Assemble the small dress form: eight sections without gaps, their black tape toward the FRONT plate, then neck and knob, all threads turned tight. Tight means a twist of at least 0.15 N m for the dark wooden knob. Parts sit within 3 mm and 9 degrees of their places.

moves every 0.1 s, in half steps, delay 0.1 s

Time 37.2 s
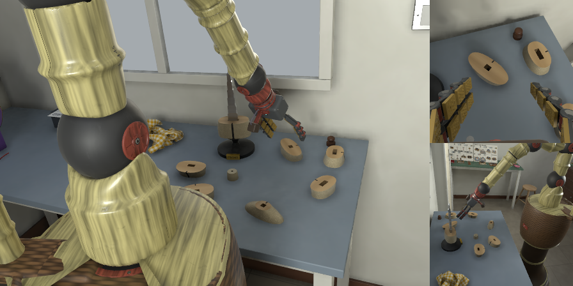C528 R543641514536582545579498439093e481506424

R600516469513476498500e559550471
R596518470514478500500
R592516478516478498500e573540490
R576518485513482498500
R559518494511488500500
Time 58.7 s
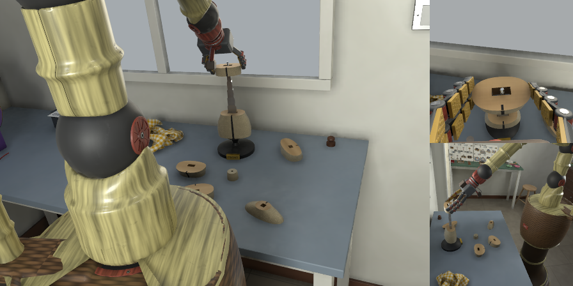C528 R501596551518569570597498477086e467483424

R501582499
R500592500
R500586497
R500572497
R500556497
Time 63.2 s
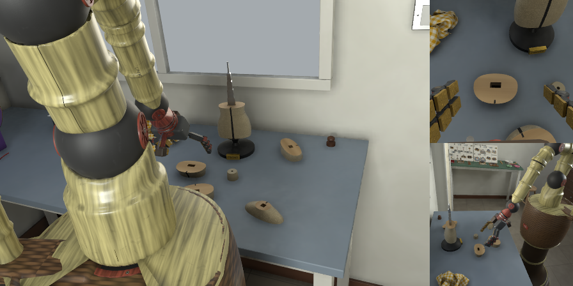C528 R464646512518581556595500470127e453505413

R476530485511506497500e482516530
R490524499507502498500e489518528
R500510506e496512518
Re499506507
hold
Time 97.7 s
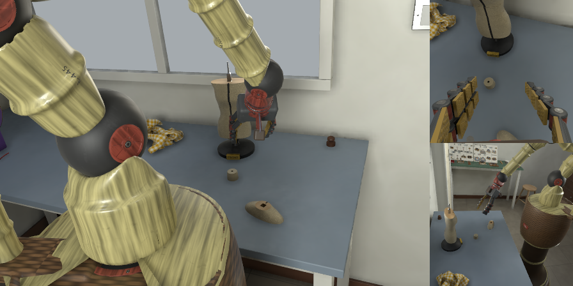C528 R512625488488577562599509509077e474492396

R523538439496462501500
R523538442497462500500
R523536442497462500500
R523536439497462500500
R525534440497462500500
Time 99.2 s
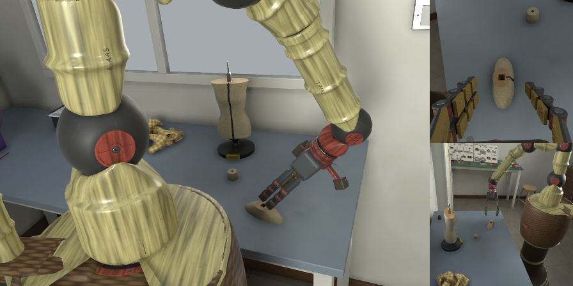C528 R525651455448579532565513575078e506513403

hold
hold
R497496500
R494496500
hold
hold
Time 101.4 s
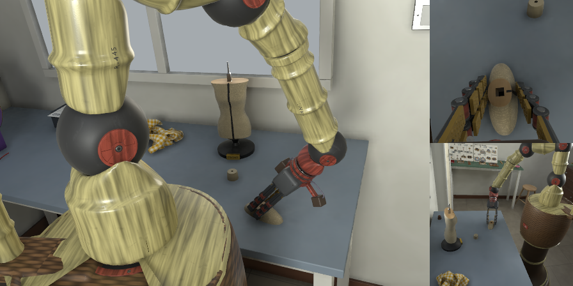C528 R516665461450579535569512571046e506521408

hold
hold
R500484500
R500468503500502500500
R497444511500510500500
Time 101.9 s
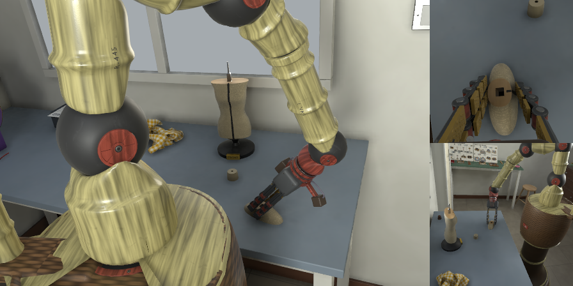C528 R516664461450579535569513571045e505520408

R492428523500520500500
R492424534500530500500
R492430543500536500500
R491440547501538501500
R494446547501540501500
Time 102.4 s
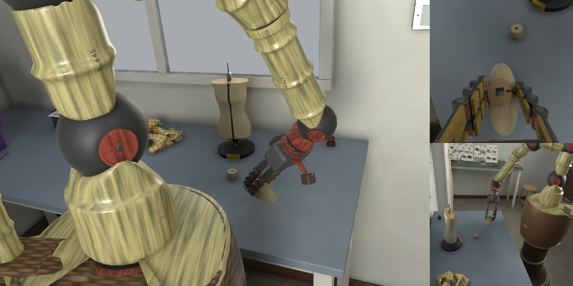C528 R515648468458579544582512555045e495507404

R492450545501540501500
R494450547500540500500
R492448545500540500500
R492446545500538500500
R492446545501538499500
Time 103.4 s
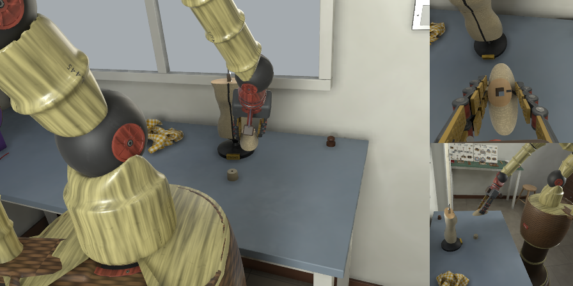C528 R511622493498579561598513486045e471489397

R492450545500540500500
R494452544500540500500
R495452545500538500500
R495452545501538499500
R495450545501540499500
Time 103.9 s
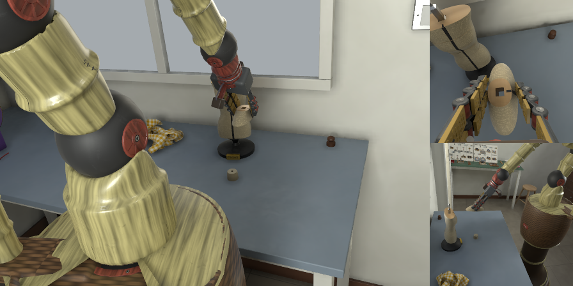C528 R509610505520579558587513453045e465480400

R494450544500540500500e491472541
R494448544500538500500
R494448541500538500500
R494446541501540499500
R495446543501540499500
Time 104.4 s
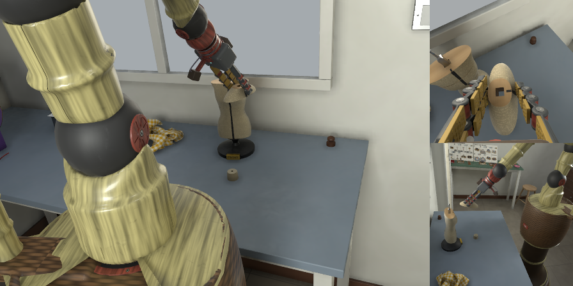C528 R507598517539579547565512425045e462472410

R495448543501540499500
R495448543500540500500
R494452544500540500500
R492458545501538499500
R492466548501538499500
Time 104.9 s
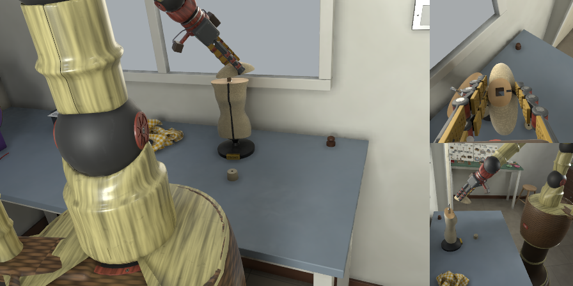C528 R505585529553579530534513407045e459472422

R491470550501540499500
R491478552501540499500
R491486552501538499500
R489494551501536499500
R491498547503534500500
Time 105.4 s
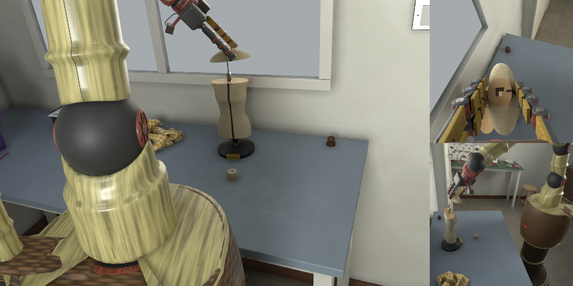C528 R502579542561579510499513401045e457480441

R493502535501526501500
R497504520500516500500
R500504506
R501498499
hold
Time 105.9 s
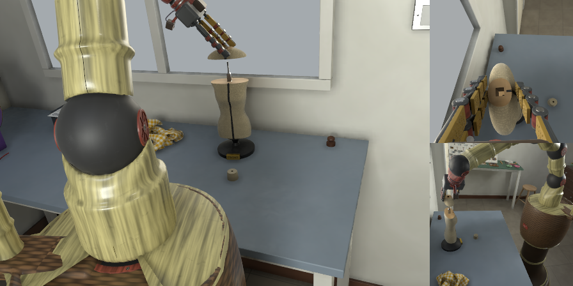C528 R500580551561579497479512403045e456490454

hold
hold
hold
R504498499
R506498497
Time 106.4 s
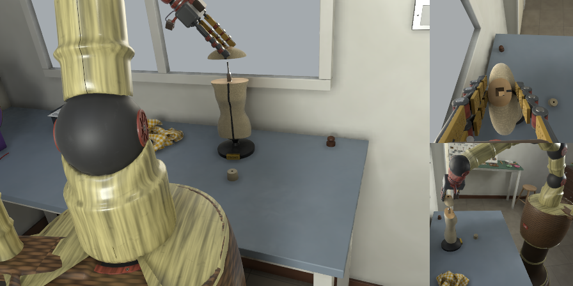C528 R500580551561579497479513403045e456490454

hold
hold
hold
R500512497
R501528499501502499500
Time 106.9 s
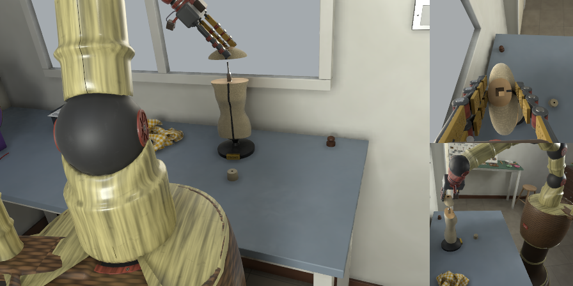C528 R501580551561579498479513403045e456490454

R501544499
R501550499
R501554496
R501554496
R500546494
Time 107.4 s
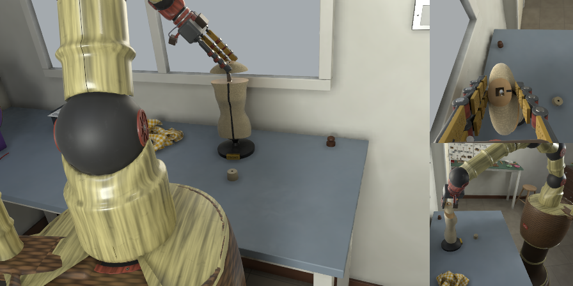C528 R501593552562578497479513403045e456495457

R501534499
R501514499
hold
hold
R501500499500500500525
R501502499
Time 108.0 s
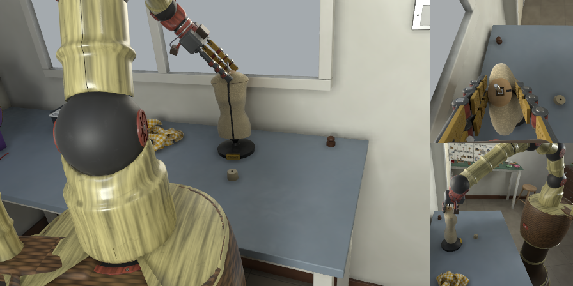C528 R500600551562578497479513403045e456498459

hold
hold
hold
R503498497
hold
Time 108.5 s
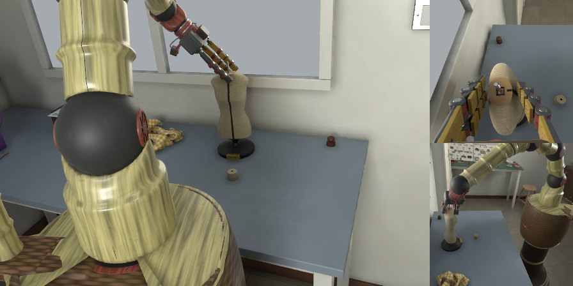C528 R500601552562578497479513403054e456499460

hold
hold
hold
hold
hold
hold
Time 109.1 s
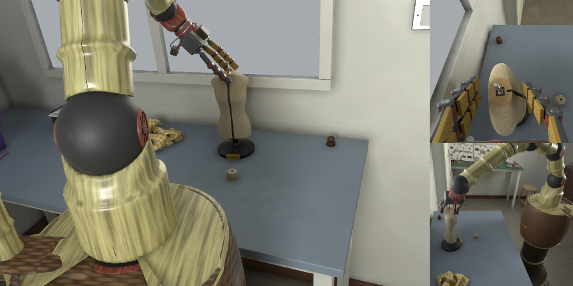C528 R500600552562578497479513403070e456498460

R501496496
hold
R501496496
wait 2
R491486497501498501500
R479474499500496500500
R456462499500488500500
R439462497499478499488
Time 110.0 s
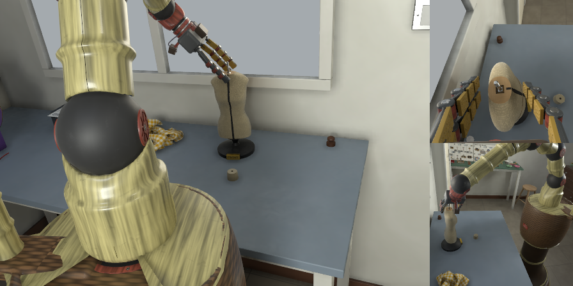C528 R498598551562578498480513403070e455496458

R433474483497470500500
R436492463496464499500
R445512436496464499500
R458526414497466500500
R475546406497468500500
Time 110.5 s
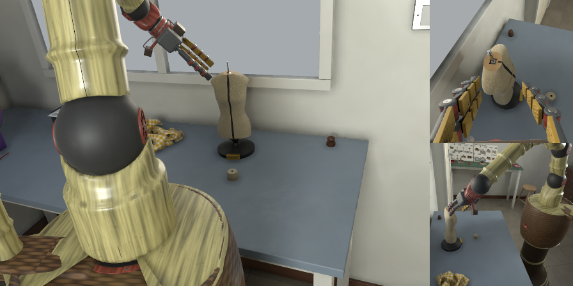C528 R482595545562577513507511401064e447486446

R492562411497470500500
R505578421497472500500e505508469
R512586431497474500500
R516590432496474499500
R517586433499474499500
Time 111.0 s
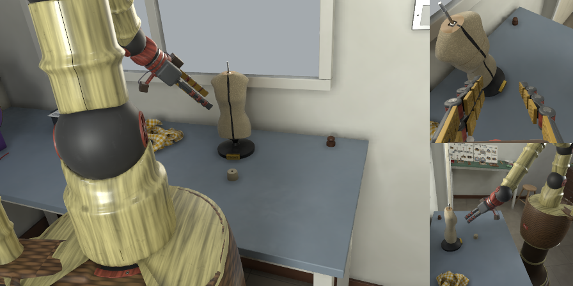C528 R480613523557577528534509406058e448483433

R517588428499472499500
R517586428499472499500
R516584432499474499500
R515580439499476499500
R515570453499480499500
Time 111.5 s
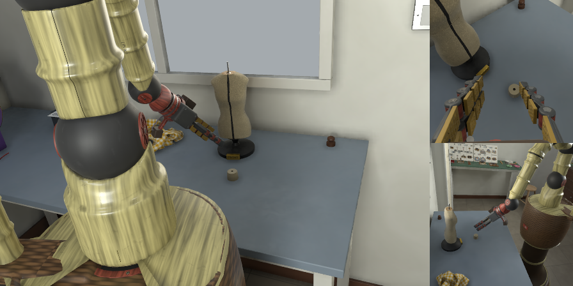C528 R484636506551577540555507417058e451492428

R517558469500486500500
R515540487500492500500
R514526497500496500500
hold
R503502497
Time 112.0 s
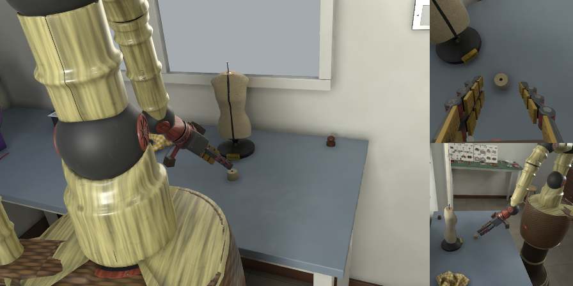C528 R488650500547576545564505424058e455502427

hold
R503496497
hold
hold
hold
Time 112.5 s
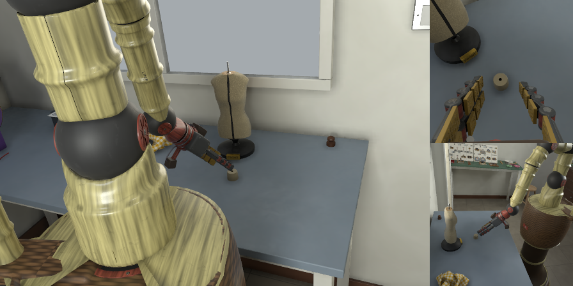C528 R488651499547576545564505424058e455503427

R503496500
hold
hold
hold
R506510506
R511524511
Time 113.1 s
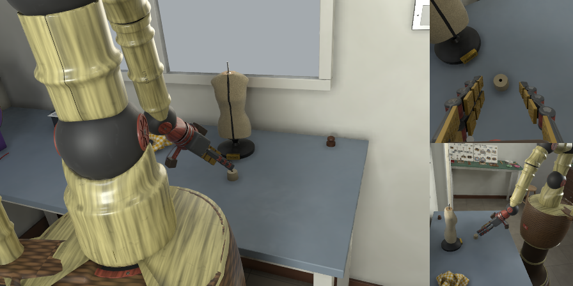C528 R489651500547576545564505424058e455502427

R520536517
R524540521
R524538521
R523534517500498500460
R516524513501498501460
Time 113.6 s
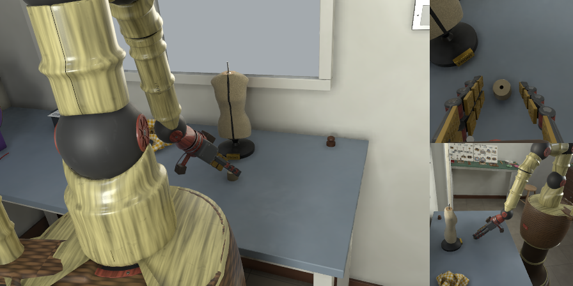C528 R494661506547577544564505424058e458511433

R513518507501500501460
R507506504
R504502499
R501496499501498499460
R500496497500500500461
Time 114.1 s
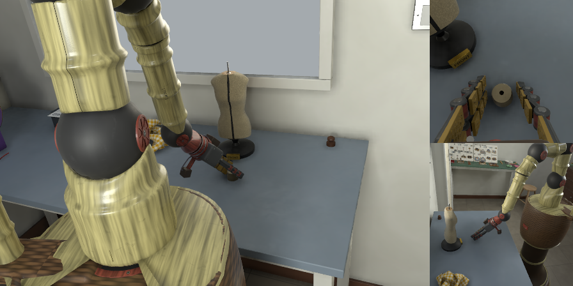C528 R496664508546576545564506424045e460516436

R500498497500500500500
R501498499
hold
hold
hold
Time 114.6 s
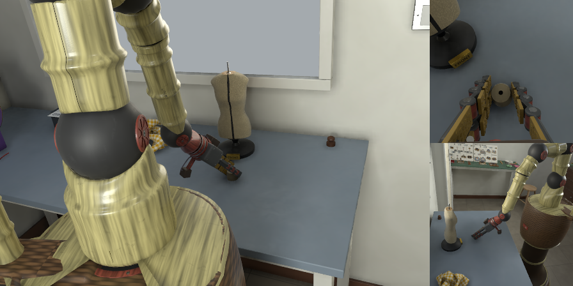C528 R496664508546576545565506424032e460516436

R501486499
R501472499
R501446504500496500500
R504426507500494500500
R507406521500488500500
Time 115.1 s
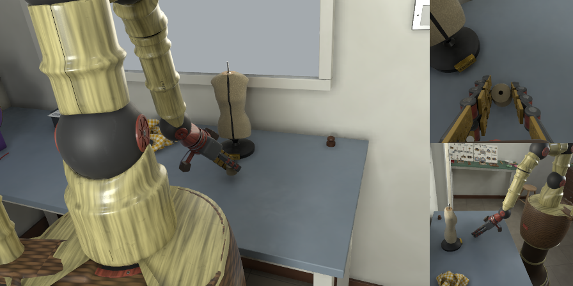C528 R496657508546576546566505425031e460511434

R510400530500482500500
R512396537501478499500
R512396539501476499500
R510396541501474499500
R512396539500474500500
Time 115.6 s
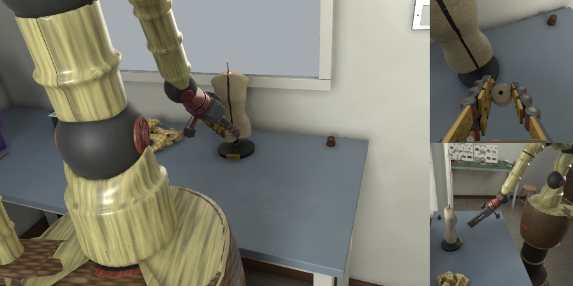C528 R498632517537576554579505439031e462494424

R512398539501474499500
R510398541503474500500
R509398542503474500500
R511398544501474501500
R513400544500476500500
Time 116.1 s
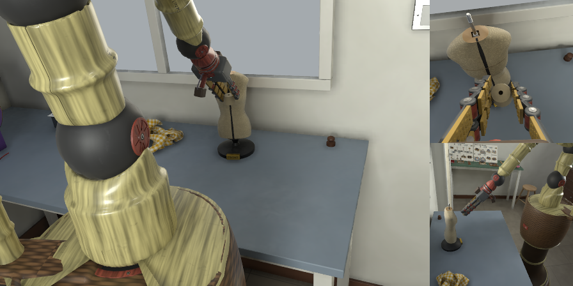C528 R500606528524575562591505459031e464481415

R513404546500476500500
R509412556500478500500
R507424565499480501500
R504446568499484501500
R502466564499488501500
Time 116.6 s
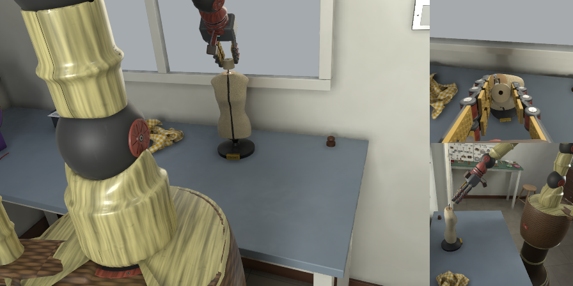C528 R502584542511576564597505478031e467471416

R499482547500492500500
R498490528500494500500
R497496511e507502524
hold
hold
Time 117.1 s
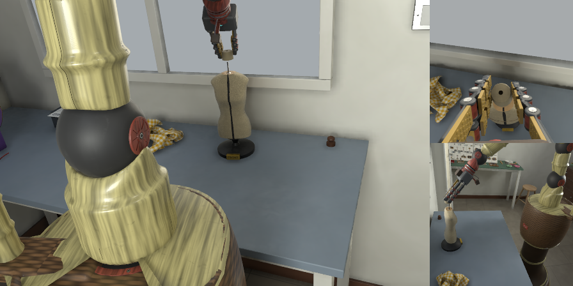C528 R501581552507577564598505483031e470471424

R501500496
hold
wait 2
R499496496
hold
hold
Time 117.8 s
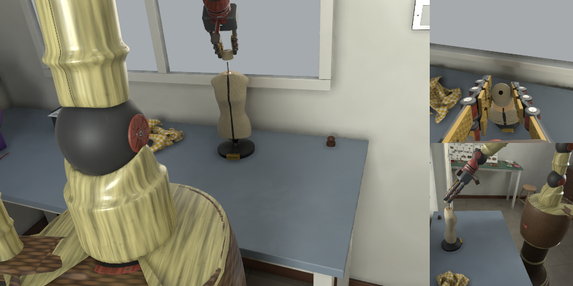C528 R502581552507576564598506483031e470470424

hold
hold
R501502496501500501500
R500506494
R500508494
